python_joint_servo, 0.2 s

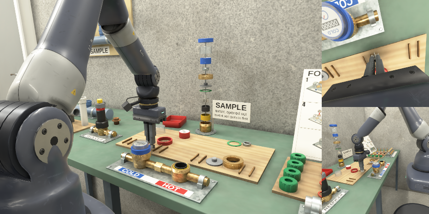R joints -14 42 90 0 49 14, 499 106 45, -1 0 -100, 1 100 0, 6. Torso joints 466. Base. Camera -89 -372 340, 79 57 -23, 58 -81 -4
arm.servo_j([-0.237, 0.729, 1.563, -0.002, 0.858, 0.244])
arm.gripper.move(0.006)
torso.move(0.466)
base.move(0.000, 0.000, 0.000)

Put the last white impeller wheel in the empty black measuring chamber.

arm.servo_j([-0.199, 0.657, 1.605, -0.003, 0.887, 0.206])
arm.gripper.move(0.000)
